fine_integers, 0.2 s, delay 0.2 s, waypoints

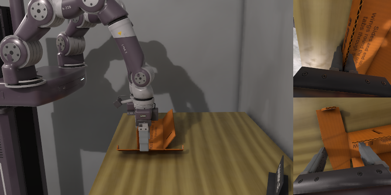R 460 -176 47, 0 3 -100, -12 99 3, 82. L 410 -1 15, 1 0 -100, 99 12 1, 7. Base. Camera 624 -1032 424, -17 95 -25, 99 17 -3
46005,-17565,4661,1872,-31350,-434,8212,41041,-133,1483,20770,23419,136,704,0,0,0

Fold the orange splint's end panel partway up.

45677,-15503,7055,1885,-31336,-682,6003,41118,-302,926,20700,23484,57,604,57,56,2
